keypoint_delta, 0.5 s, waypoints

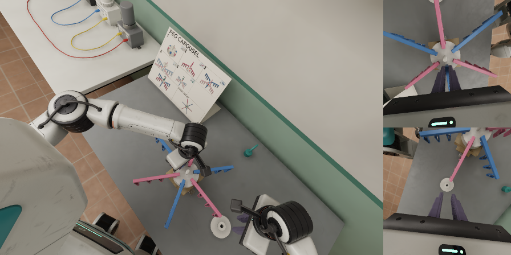R 240 625 16, 0 100 0, 52 0 86, 26. L 58 679 220, -3 100 4, -76 0 -65, 11. Base. Camera 832, 13 86 49, 99 -14 0

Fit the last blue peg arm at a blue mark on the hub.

R500559500486500478513500523 L500508501508501506492501493 B500500500
